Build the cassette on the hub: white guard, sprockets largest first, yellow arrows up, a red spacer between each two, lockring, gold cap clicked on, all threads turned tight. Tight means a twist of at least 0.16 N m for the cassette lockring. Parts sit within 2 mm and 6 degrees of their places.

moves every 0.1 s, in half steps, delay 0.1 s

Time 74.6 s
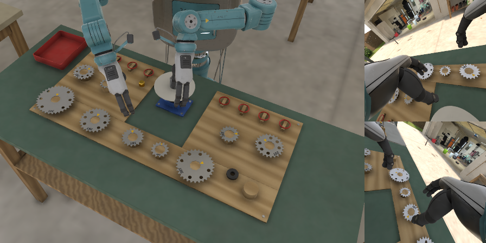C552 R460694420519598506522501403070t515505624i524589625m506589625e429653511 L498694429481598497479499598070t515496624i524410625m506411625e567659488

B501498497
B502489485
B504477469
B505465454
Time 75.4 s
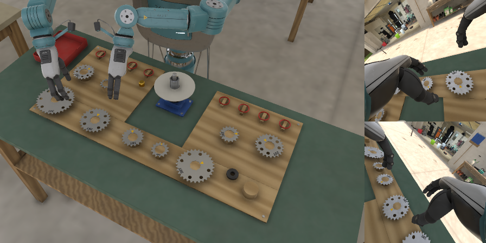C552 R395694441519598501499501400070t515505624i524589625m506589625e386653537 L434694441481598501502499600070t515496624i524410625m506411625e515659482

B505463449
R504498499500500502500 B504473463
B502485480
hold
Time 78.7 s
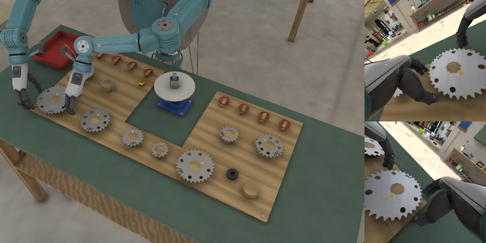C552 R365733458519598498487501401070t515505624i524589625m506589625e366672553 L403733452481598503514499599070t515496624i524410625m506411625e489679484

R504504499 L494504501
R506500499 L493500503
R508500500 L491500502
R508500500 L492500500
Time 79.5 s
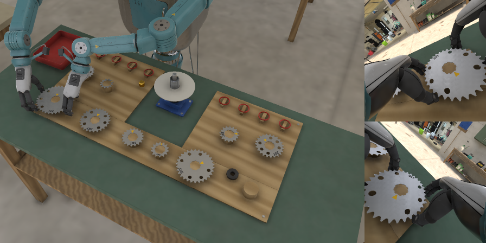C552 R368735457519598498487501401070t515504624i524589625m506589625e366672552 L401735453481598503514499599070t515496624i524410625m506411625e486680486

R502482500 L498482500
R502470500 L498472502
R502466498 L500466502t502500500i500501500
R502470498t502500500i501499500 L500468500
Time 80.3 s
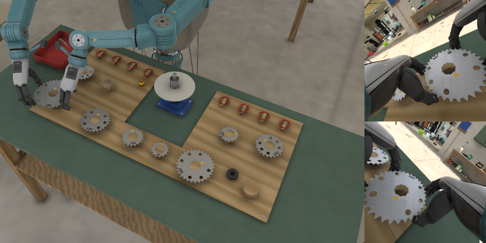C552 R368726457519598498487501401071t514504624i524589625m506589625e366668553 L400727453481598503514499599071t514496624i523411625m506411625e486676485

Rt503501501
hold
R502500502t501502500i500497500m500498500 L500498502
R502494511500502498500t501506500i500495501m500496500 L500494510502502500500
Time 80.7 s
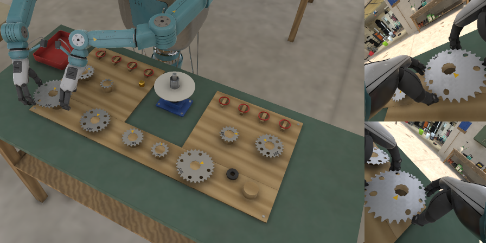C552 R368726458519598498487501401071t514504625i524589625m506589625e365667554 L400727453481598503514499599071t514496624i523411625m506411625e486676485

R504486523500504500500t501510500i500493500m500495499e479472525 L500484522502504500500e507486493
R507472546500506500500t502508500i500495500e465450546 L502470541500506500500t504498501e510478492
R511460569500508500500t502506500i500495500m500498500 L505458560500510500500e514476490
R512448588500512500500t502503500 L506448574500512500500i501501501e514472492
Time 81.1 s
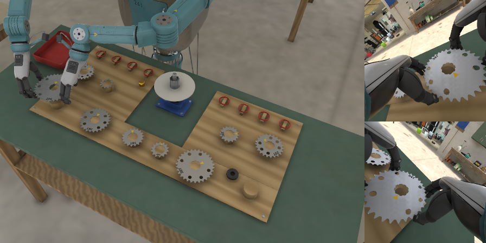C552 R369721467518598497482501402061t513509625i523586625m506584625e359658563 L401721461481598504519499598071t515496625i523410625m506411625e489673483

R514444596500512498500t502501500i500497500 L507444583500512500500e509470494
R516444599500512498500t502500500 L506444585500512500500t502500500e505470497
R516444599502512498500t502499500i501498500m500501500 L506444585502514498500t501496500i500503500m500503500e498470502
R516442599502512498500 L506440585502514498500t501490500i500506500m500505500e495468505
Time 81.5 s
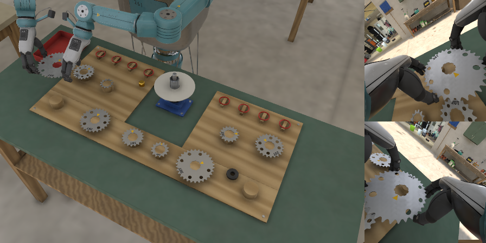C552 R371711485518598495474500403062t513507624i523585625m506584625e353649578 L403711476481598505526500596071t515497625i524410626m506411625e490668482

R516444599502512500500t502500500i501499500 L506442585502514500500t501484500i500508500m500508499e493468507
R515448592502512500500t502500500 L505448578500512500500t502489500i500506500m500504499
R513454580502510498500 L505454570500510500500i500506500m500503500
R511466557502506498500 L502466551502508498500i500505499m500502500
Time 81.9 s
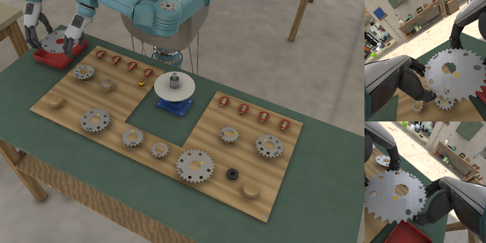C552 R374698507518598494464500407065t513506624i523586625m506585625e349644601 L405698495482598507536500593056t512488625i523415626m506418625e489661484

R507478536502504500500m500501500 L500478533t503498500
R505490515e497506514 L499490516t503500500i501503500
R503496505500500498500e497508504 L499496506500502500500t503500500m500499500
Lt503500500i501501500
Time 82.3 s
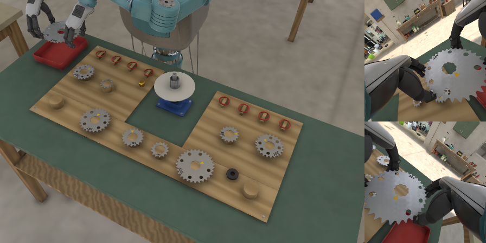C552 R374695511518598494462501407065t513505624i523586625m506585625e349645606 L405695499483598509538499592057t512490624i523417625m506419625e488659485

Lt503500500
hold
Lt503500500i500501500 B500504499
Lm500499500 B499511498
Rt502500500 B498519497
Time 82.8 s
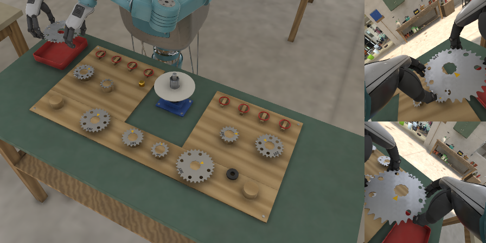C552 R375695511518598494462501407065t513505624i523586625m506585625e349645606 L405695499483598509538499592058t513491624i523417625m506418625e488659484

B498527495
R504500499 B498534493
B497540492
B497546492
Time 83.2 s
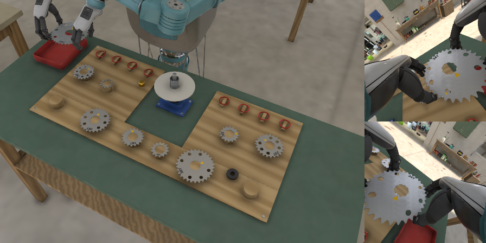C552 R386695508518598493461501408066t513505624i523585625m506585625e364645602 L416695495483598509540499592059t513492624i523417625m506418625e500659478

B496552491
B496557489
B496561488
B496564488
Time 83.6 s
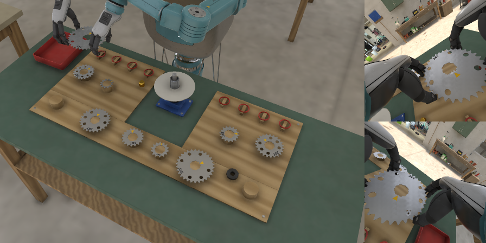C552 R402695502518598493458501409066t513505624i523585625m506585625e381645597 L432695488483598509543499590059t513492624i523417625m506418625e514659470

B496566487
B495567487
B495568487
B495568487
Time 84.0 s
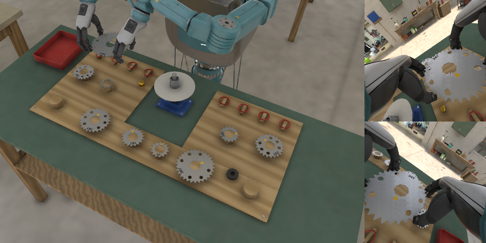C552 R429695492517598492454501411066t513505624i523585625m506585625e415645587 L458695476484598510547499588059t513492624i523417625m506418625e542659453

B496567487
B496566488
B496563488
B496559489
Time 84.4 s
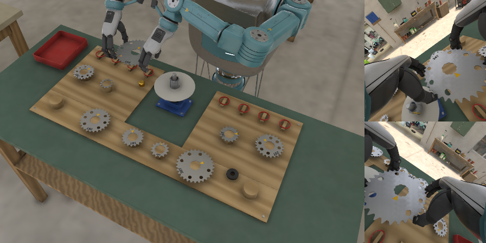C552 R452695481517598492451501413066t513505624i523585625m506585625e442645577 L480695465484598511550499587059t513492624i523417625m506418625e563659438

B496554490
B496549491
B497544491
B498537493
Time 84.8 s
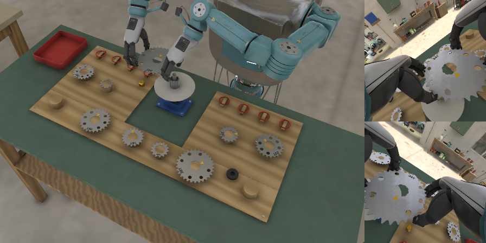C552 R468695473517598491448501414066t513505624i523585625m506585625e457645571 L496695456484598511553499585059t513492624i523417625m506418625e576659429

B498530494
B498523495
B498516497
B499509499
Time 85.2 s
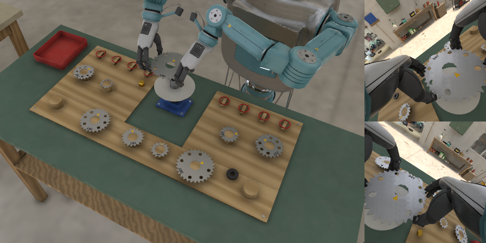C552 R479695468517598491447501415066t513505624i523585625m506585625e470645566 L506695450484598512554499584059t513492624i523417625m506418625e585659422

hold
hold
hold
hold
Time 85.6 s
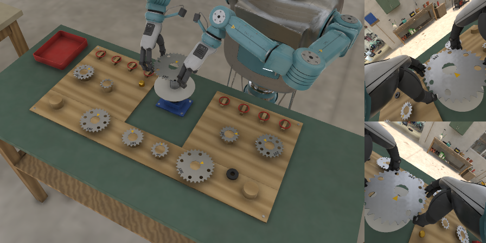C552 R480695467517598491447501416066t513505624i523585625m506585625e472645565 L508695449484598512554499584059t513492624i523417625m506418625e587659420

hold
R506512499 L504512503500498500500
R510526502 L507528505
R508544501500498500500 L505544505
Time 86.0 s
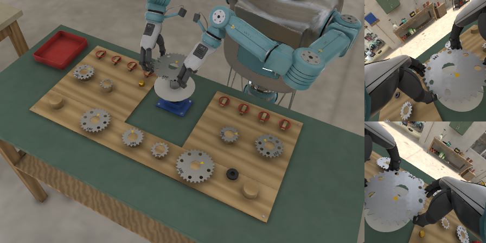C552 R481696467517598491446501416066t513505624i523585625m506585625e472645565 L508696449484598512554499584059t513492624i523417625m506418625e587659420

R504554499 L502554502
R504548499 L500548502
R504534501 L500534502
R502516500 L500518502
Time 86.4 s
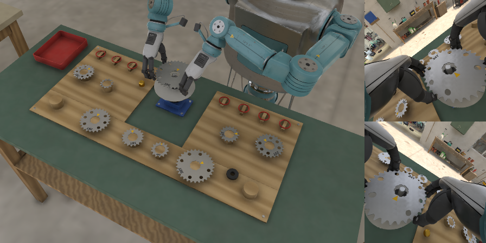C552 R482707467517598491447501415066t512504624i523585625m506585625e470650564 L509707450484598511554499584060t513492624i523417625m506418625e587666419

hold
R502502498
hold
L498500500
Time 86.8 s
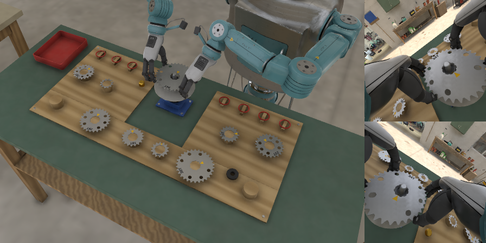C552 R482708467517598491447501415066t512504624i523585625m506585625e470650564 L509708450484598511554499584060t513492624i523417625m506418625e587667419

R500502498500502500500 L496504497500502500500
R501506496502504500500 L493506493500504500500
R501508496502504500500 L495508495502504500500
R500508498 L496508499
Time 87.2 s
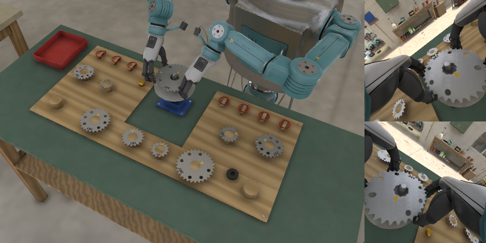C552 R482709467516598491446502416066t512505624i523585625m506585625e470650563 L509709449485598512555499584060t513492624i523417625m506418625e588667419

R502508500 L498506502500500500500
Re498510502 L498504502
R502502498 Le500496500
hold
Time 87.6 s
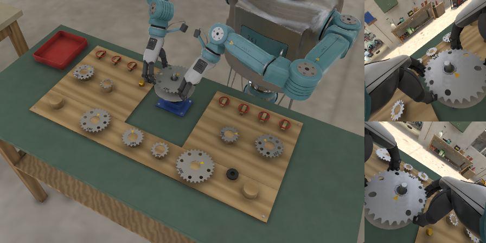C552 R482710467516598491445502417066t512505624i523585625m506585625e470651563 L509710449485598512556498583060t513492624i523417625m506418625e588668418

L500498502
hold
R500502498
R502506500 L500508502
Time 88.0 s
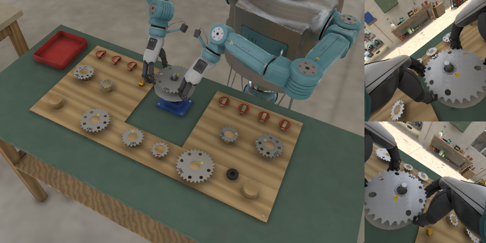C552 R481710467516598491445502417066t512504624i523585625m506585625e470650562 L509710449485598512556498583060t513492624i523417625m506418625e588667419

R502512500 L500514502
R502516498 L498516500
R502516498 L498514500t502499500i501500500
R500510500i500501500m500502500 L500508500t502501501i501498501m500497501
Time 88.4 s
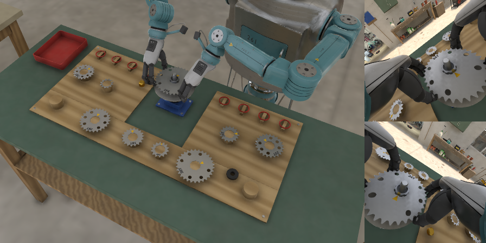C552 R481713467516598491445502417066t512504624i523585625m506585625e470652562 L509713449485598512556498583060t513492624i523417625m506418625e588669418

R498504502t503498500i500504500m500505500 L502504500t502504501i500494501m500493501
R495500503t503497500i500506500m500506500 L502502498t502506500i500492500m500491500
R495500503i500506500m500505500 L505500497t502505500i500493500
R495500503t501498500i501504500 L505500497t502504500i500495500
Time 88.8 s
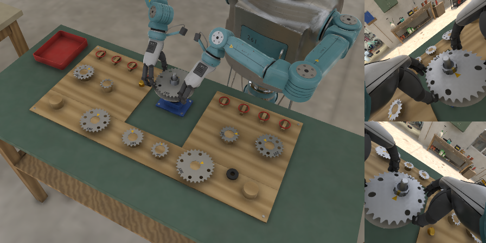C552 R481713468516598491445502416074t514502624i523590625m506591625e470652563 L509714449485598512556498583072t514497625i524410626m506410625e589669418

R493500503t501499501i500501500 L505500497i500499500
hold
Lt500499499
Rt500501500 Lt500499500
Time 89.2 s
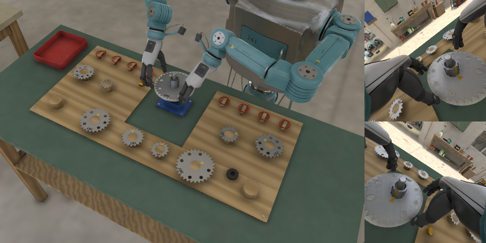C552 R480713468516598491445502416077t515501625i524592625m506592625e470653563 L510714448485598512556498583076t516499624i524408626m506408625e589669418

hold
hold
hold
R500500502
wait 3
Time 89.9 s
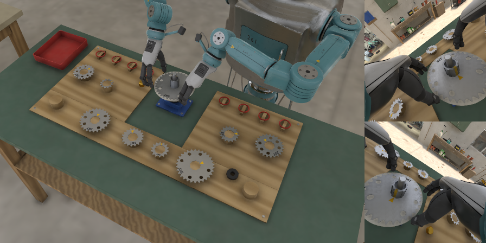C552 R480713468516598491445502416076t515502625i523592625m506592625e470653564 L510714448485598512556498583076t516499625i524408626m506408625e589669418

R500484500 L500482498
R500464500 L500460498t500498500i500501500m500503501
R498436502 L504428499500502502500t500493500i500507500m500509501e504458499
R493418505500498502500 L510410500500506500500t500489500i500510500m500512500e509448498
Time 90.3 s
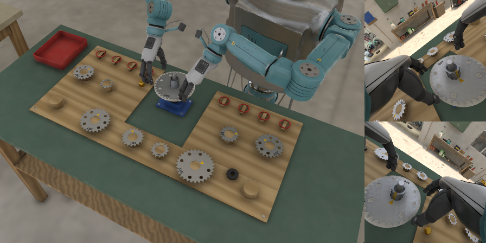C552 R480708468516598491445502416076t515502625i523592625m506592625e470652564 L510708448484598512556498583074t516498625i524409626m506410626e589668418

R474426517501494504500 L527426495498516500500t499490500i500510500m500505500e528460483
R453448532503492507500 L549458491496528499500t499497500i500503500m500504500
R428472545504488509500 L570492485494544501500t500497500i500503500m500502500
R410490558504482511500 L587514482494554501500t500499500i500501500
